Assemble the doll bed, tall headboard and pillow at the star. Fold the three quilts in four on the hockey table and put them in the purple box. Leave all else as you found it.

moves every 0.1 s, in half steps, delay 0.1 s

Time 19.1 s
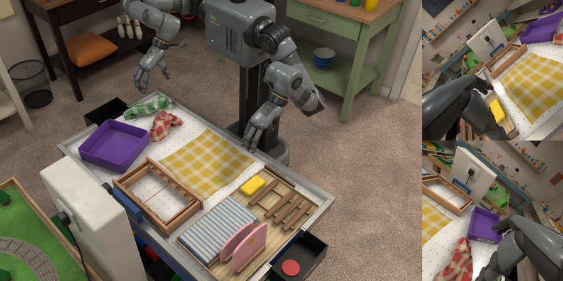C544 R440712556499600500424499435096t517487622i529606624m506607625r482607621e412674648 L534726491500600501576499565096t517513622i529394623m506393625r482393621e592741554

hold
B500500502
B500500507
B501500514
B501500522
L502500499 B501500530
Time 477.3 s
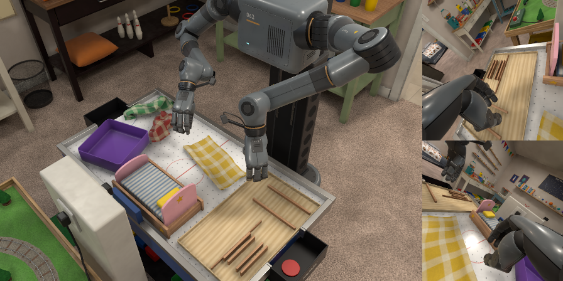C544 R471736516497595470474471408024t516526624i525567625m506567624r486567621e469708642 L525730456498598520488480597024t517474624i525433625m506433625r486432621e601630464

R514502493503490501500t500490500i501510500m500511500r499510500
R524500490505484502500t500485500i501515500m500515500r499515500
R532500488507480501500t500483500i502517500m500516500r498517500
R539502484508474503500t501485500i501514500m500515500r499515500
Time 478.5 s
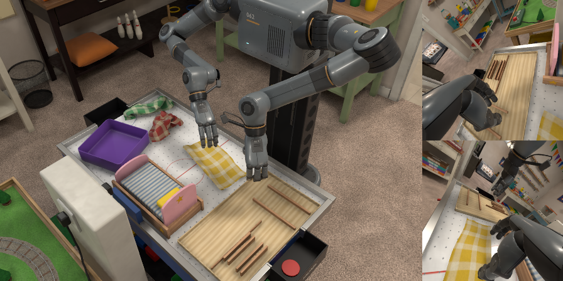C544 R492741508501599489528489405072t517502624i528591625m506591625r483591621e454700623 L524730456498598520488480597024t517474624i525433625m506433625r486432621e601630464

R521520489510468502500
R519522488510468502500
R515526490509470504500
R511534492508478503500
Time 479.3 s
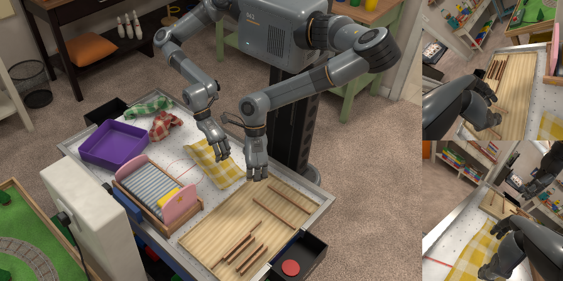C544 R498755505500600500558500419072t517502624i528591625m506591625r483591621e451698606 L524730456498598520488480597024t517474624i525433625m506433625r486432621e601630464

R502520499
R500512500
R500504500
hold
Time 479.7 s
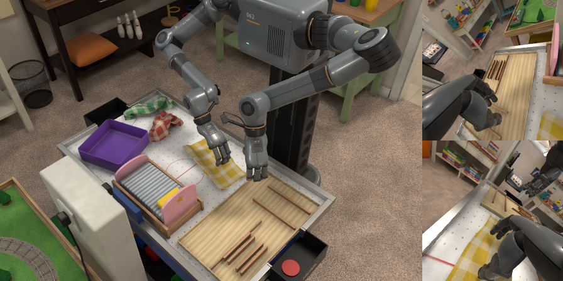C544 R498758504500600500558500419072t517502624i528591625m506591625r483591621e452699606 L524730456498598520488480597024t517474624i525433625m506433625r486432621e601630464

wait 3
R500502500
R500506500
R500510500
R500512500
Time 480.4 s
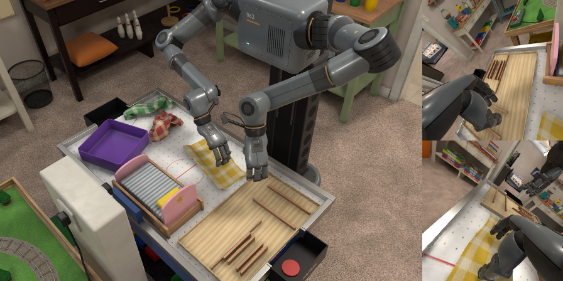C544 R498759504500600500558500419072t517502624i528591625m506591625r483591621e452699606 L524730456498598520488480597024t517474624i525433625m506433625r486432621e601630464

R500510500
R500508500
hold
hold
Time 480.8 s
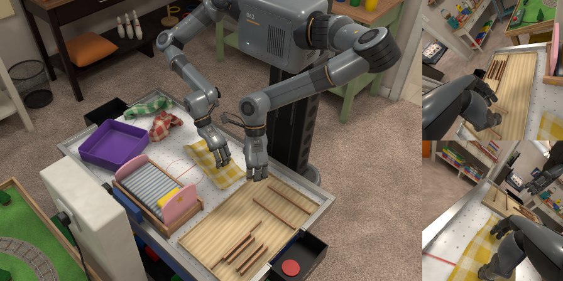C544 R498761504500600500558500419072t517502624i528591625m506591625r483591621e453700606 L524730456498598520488480597024t517474624i525433625m506433625r486432621e601630464

hold
hold
hold
R500498500
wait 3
R499502503
R499504503
R500506500
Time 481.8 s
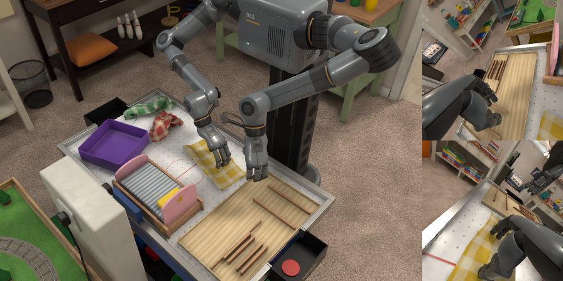C544 R498761504500600500558500419072t517502624i528591625m506591625r483591621e453700606 L524730456498598520488480597024t517474624i525433625m506433625r486432621e601630464

R500508500
R500508500
R502508499
R502508499
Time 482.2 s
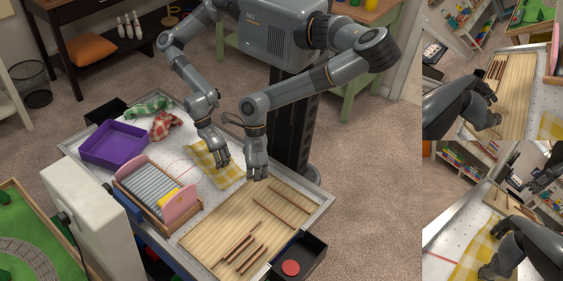C544 R498762505500600500558500419072t517502624i528591625m506591625r483591621e453700606 L524730456498598520488480597024t517474624i525433625m506433625r486432621e601630464

R501508502
R501508502
R500508500502500499500
hold
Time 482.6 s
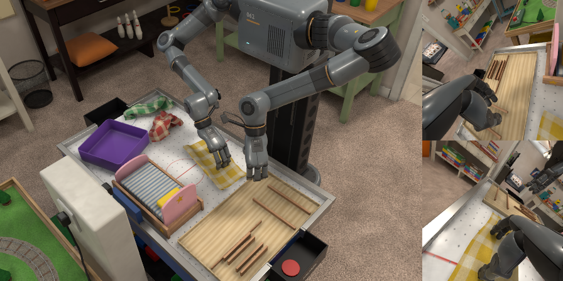C544 R498763504500600499558500419072t516502624i528591625m506590624r483591621e453701606 L525730456498598520488480597024t517474624i525433625m506433625r486432621e600630464

Rt501501500
Rm500502501
R499508503t500505500i500496500m500495501r500495500
R498508505
R497508506t500505500i500496500m500495500r500495500
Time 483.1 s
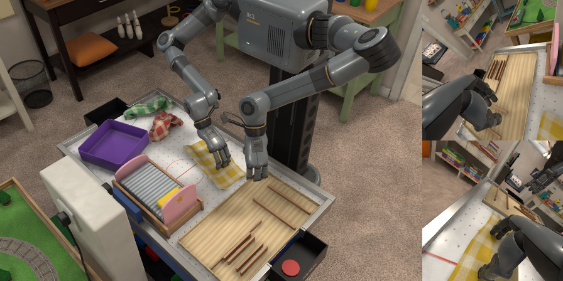C544 R498763504500600499558499419070t517503623i527589625m506590625r484589621e453701606 L525730456498598520488480597024t517474624i525433625m506433625r486432621e600630464

R495508507t500506500i500495500m500495500r500495500
R494508510m500495500r500495500
R494508510t500506500i500495500m500495500r500495500
R493508508t501505500i500495500m500495500r500495500
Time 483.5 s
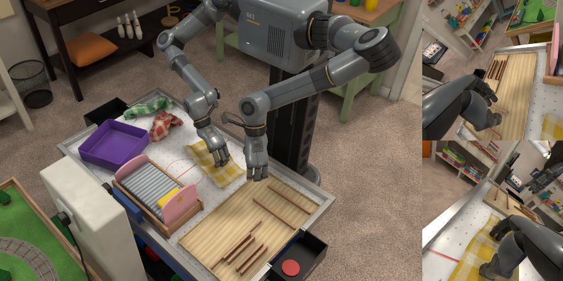C544 R497763506500600499558499419060t516508623i527584625m506585624r484582621e453700608 L525730456498598520488480597024t517474624i525433625m506433625r486432621e601630464

R495510507t501505500i500495500m500495500r500495500
R495510507t500505500i500495500m500495500r500495500
R494508510t500505500i500495500m500495500r500495500
R494508510t500505500i500495500m500495500r500495500
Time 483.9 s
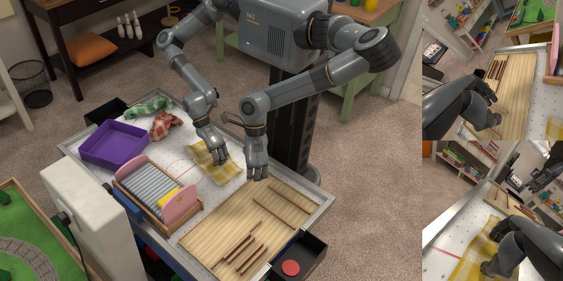C544 R496763506500600499558500419052t516512623i527580625m506580624r485577621e453700608 L525730456498598520488480597024t517474624i525433625m506433625r486432621e601630464

R493510508t500505500i500495500m500495500r500495500
R493510508i500495500m500495500r500495500
R494508510t500504500i500495500m500495500r500495500
R494510510t500504500i500495500m500495500r500495500
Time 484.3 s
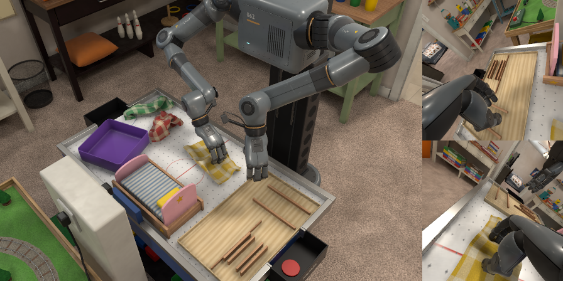C544 R496763508500600499558499419042t516517623i526576625m506575624r485571621e452699610 L525730456498598520488480597024t517474624i525433625m506433625r486432621e601630464

R493510508t500504500i500495500m500495500r500495500
R494508510i499495500m500495500r500495500
R494508510t500503501i499495500m500495500r500495500
R495508507t500503501i499494500m500495500r500495500
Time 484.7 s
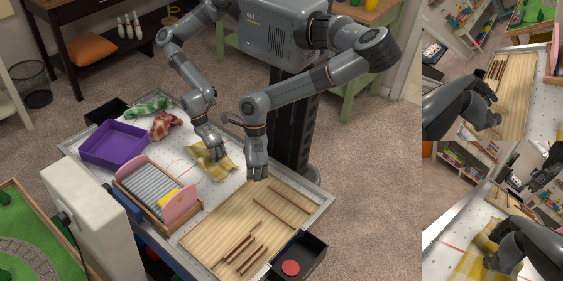C544 R495763509500600499558499419032t516522623i526572625m506569624r486565621e452699611 L525730456498598520488480597024t517474624i525433625m506433625r486432621e601630464

R493510508t500503501i499494500m500495500r500495500
R494510510t500504500i499494500m500495500r500495500
R494510510t500504500i499494500m500495500r500495500
R493508508t500504500i499494500m500495500r500495500
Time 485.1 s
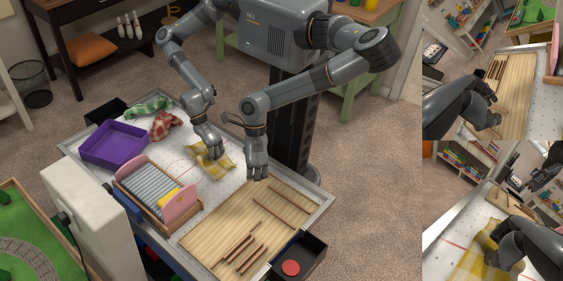C544 R494763510500600499558499419020t516528623i525566625m506563625r486559621e452698612 L525730456498598520488480597024t517474624i525433625m506433625r486432621e601630464

R493508508t500504500i499493499m500495500r500495500
R495510507t500504500i499493499m500495500r500495500
R497510506t500504500i499494500m500495500r500495500
Rt500504500i500495500m500495500r500495500
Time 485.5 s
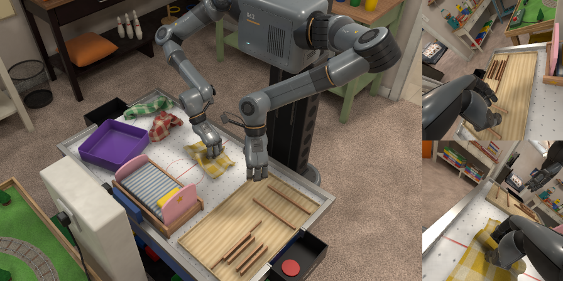C544 R493763511500600499558499419009t517532623i525559625m506557625r487553621e451698613 L525730456498598520488480597024t517474624i525433625m506433625r486432621e601630464

Rt500505500i499494500m500495500r500496500
Rt500505500i499493500m500494500
Rt500506500i500498500m500494500
Rt500504499i500497499m500496499
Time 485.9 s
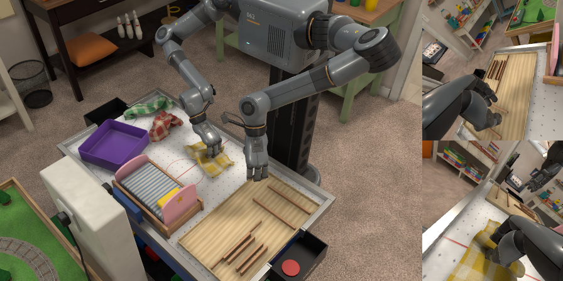C544 R493762511500600499558499419003t516534624i524555626m506553626r487548621e451698613 L525730456498598520488480597024t517474624i525433625m506433625r486432621e601630464

Rt501514496i499490497m500495498
Rt503524491i499484494m500492495
Rt504530488i498480492m500490495
hold
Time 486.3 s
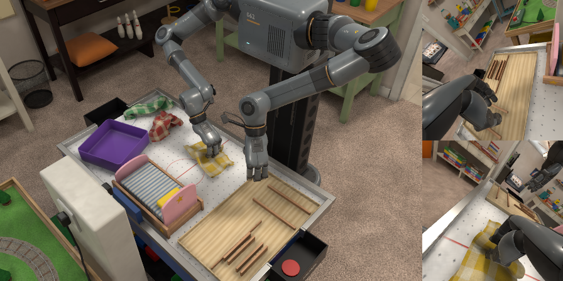C544 R493762511500600499558499419000t516535624i524552625m506552625r487548621e451698613 L525730456498598520488480597024t517474624i525433625m506433625r486432621e601630464

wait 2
R497504504
R497500504
R496492502
R498480501
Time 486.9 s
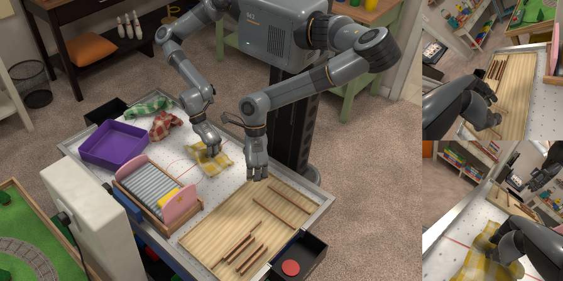C544 R493762511500600500558500419000t516536624i524552625m506552626r487548621e451698613 L525730456498598520488480597024t517474624i525433625m506433625r486432621e601630464

R500470500
R500468500
R500466500
R500466500
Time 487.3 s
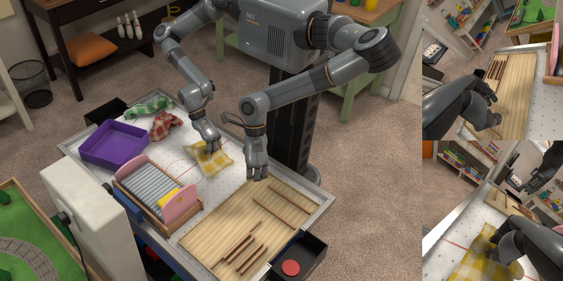C544 R493757511500600500558500419000t516536624i524552625m506552626r487548621e450695614 L524730456498598520488480597024t517474624i525433625m506433625r486432621e601630464

R500466500
R498464501502498499500
R499464503
R496466502
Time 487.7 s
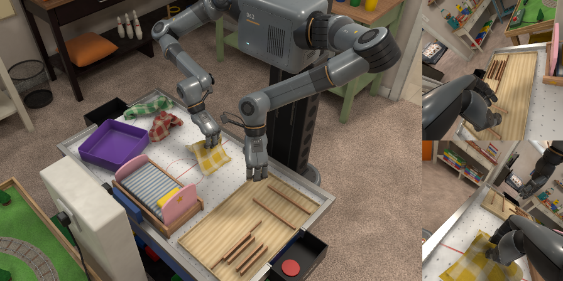C544 R493749511500600500558500419000t516536624i524552625m506552626r487548621e448692614 L524730456498598520488480597024t517474624i525433625m506433625r486432621e601630464

R496466502
R497466504
R497468504
R496466505
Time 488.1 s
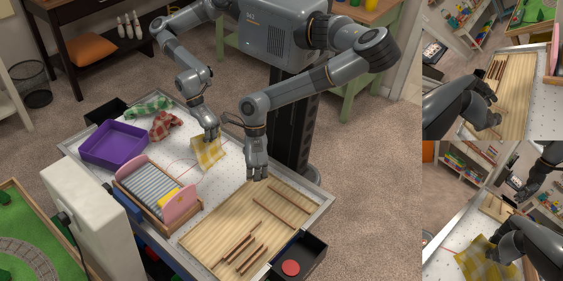C544 R492742512500600501559500419000t516536624i524552625m506552626r487548621e446689614 L524730456498598520488480597024t517474624i525433625m506433625r486432621e601630464

R496466505
R496468505
R496472505
R496476505
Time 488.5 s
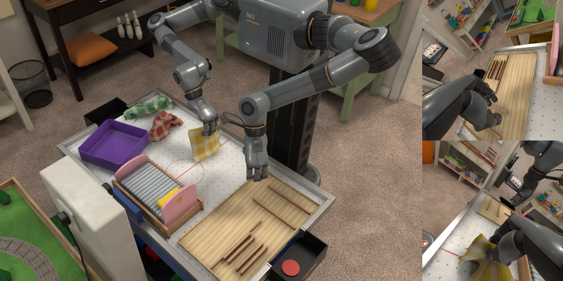C544 R491734513500600501559500419000t516536624i524552625m506552626r487548621e444684615 L524730456498598520488480597024t517474624i525433625m506433625r486432621e601630464

R497482504
R496486502
hold
R500498500
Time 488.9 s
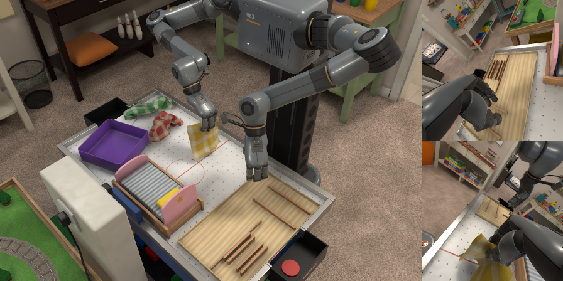C544 R490730514500600501559500419000t516536624i524552625m506552626r487548621e444683616 L524730456498598520488480597024t517474624i525433625m506433625r486432621e601630464

hold
hold
hold
hold
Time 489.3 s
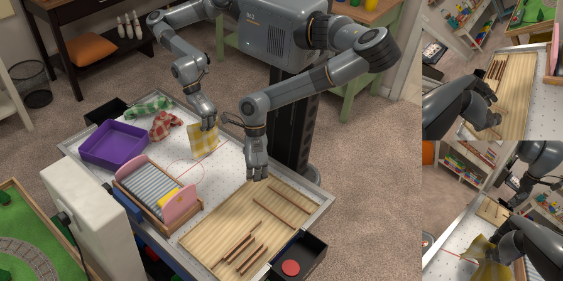C544 R491730514500600501559500419000t516536624i524552625m506552626r487548621e444683616 L524730456498598520488480597024t517474624i525433625m506433625r486432621e601630464

hold
hold
hold
hold
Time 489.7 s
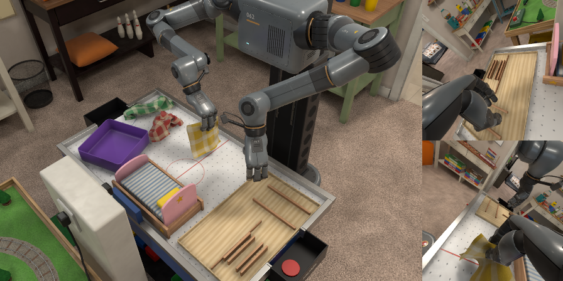C544 R491730514500600501559500419000t516536624i524552625m506552626r487548621e444683616 L524730456498598520488480597024t517474624i525433625m506433625r486432621e601630464

hold
hold
hold
hold
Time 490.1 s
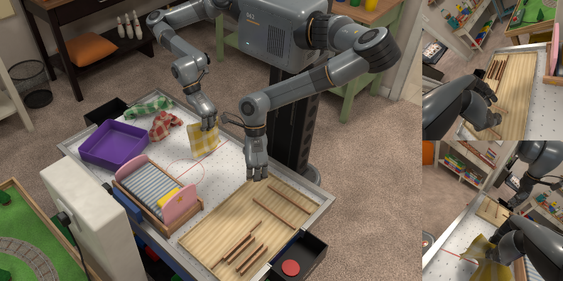C544 R491730514501600501559500419000t516536624i524552625m506552626r487548621e444683616 L524730456498598520488480597024t517474624i525433625m506433625r486432621e601630464

hold
R502506499
R503514496499500503500
R503520494
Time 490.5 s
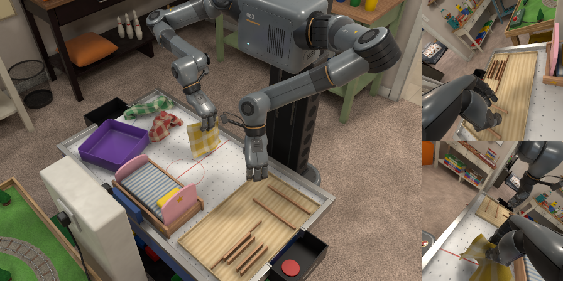C544 R491731513500600501559500419000t516536624i524552625m506552626r487548621e444684615 L524730456498598520488480597024t517474624i525433625m506433625r486432621e601630464

R507524492
R511530487501502502500
R515536481504502503500
R517534476507500505500
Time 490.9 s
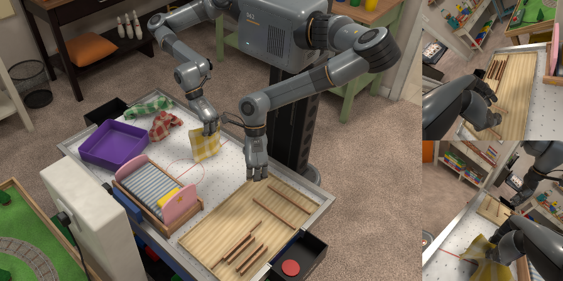C544 R492736512499600501558501419000t516536624i524552625m506552626r487548621e445686613 L524730456498598520488480597024t517474624i525433625m506433625r486432621e601630464

R519530472508500507500
R522526468509500509500
R524526467509500509500
R524524467510500506500
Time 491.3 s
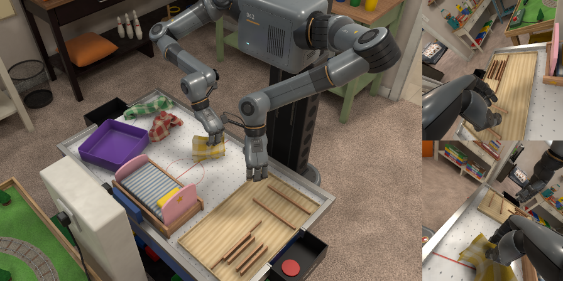C544 R496743506494600507558509419000t516536624i524552625m506552626r487548621e448691603 L524730456498598520488480597024t517474624i525433625m506433625r486432621e601630464

R522524468510500506500
R522526468510500506500
R522526468509500509500
R522526468509500509500
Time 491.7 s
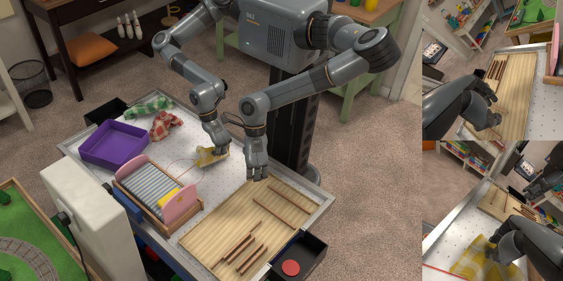C544 R501750498489598516557519420000t516536624i524552625m506552626r487548621e453694588 L524730456498598520488480597024t517474624i525433625m506433625r486432621e601630464

R523524470510500506500
R525524469510500506500
R522524468508500507500
R519522472508500507500
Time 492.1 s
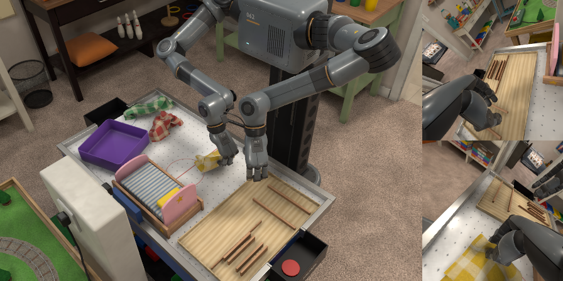C544 R506755492483596523556529422000t516536624i524552625m506552626r487548621e459695576 L524730456498598520488480597024t517474624i525433625m506433625r486432621e601630464

R516518478507500505500
R513512482504500503500
R509508486502500504500
hold
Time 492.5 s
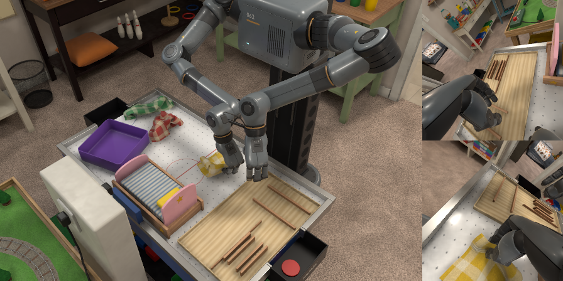C544 R509758487480594528555534423000t516536624i524552625m506552626r487548621e463695570 L524730456498598520488480597024t517474624i525433625m506433625r486432621e601630464

hold
hold
R497494506
R491486514
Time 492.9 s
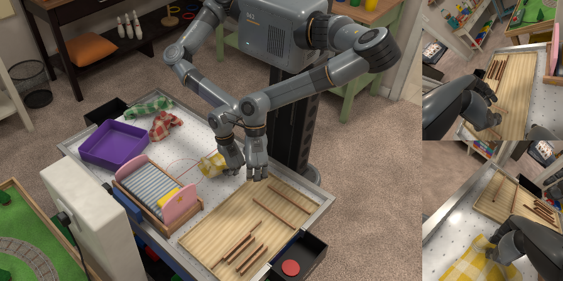C544 R509759487479594528554535423000t516536624i524552625m506552626r487548621e463695570 L524730456498598520488480597024t517474624i525433625m506433625r486432621e601630464

R486476521
R481470528501500497500
R476460535
R472454542
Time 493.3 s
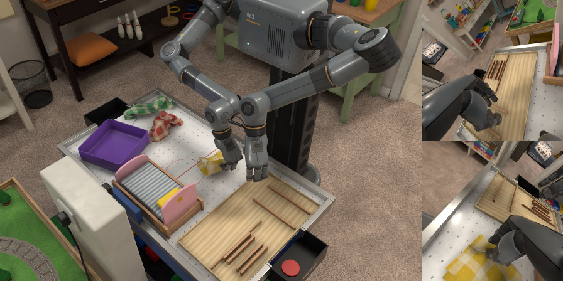C544 R507754491480594528554534423000t516536624i524552625m506552626r487548621e459694574 L525730456498598520488479597024t517474624i525433625m506433625r486432621e601630464

R472450542503504501500e467472531
R475446538506508503500
R476444535509510504500
R477444534509512504500
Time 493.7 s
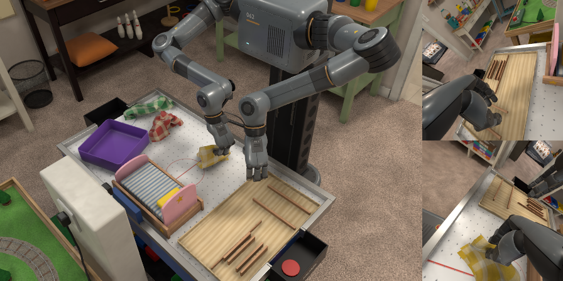C544 R500742501480593530551536422000t516536624i524552625m506552626r487548621e451687582 L524730456498598520488480597024t517474624i525433625m506433625r486432621e601630464

R476444533509512504500
R476444533511512503500
R474448536512514505500
R468454539512516505500
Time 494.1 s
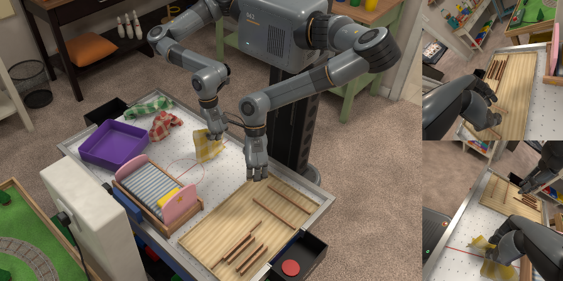C544 R495730508481590538543543420000t516536624i524552625m506552626r487548621e447682586 L524730456498598520488480597024t517474624i525433625m506433625r486432621e601630464

R459464542512518505500
R451474544512520505500
R445482542513520502500
R446484539512520501500
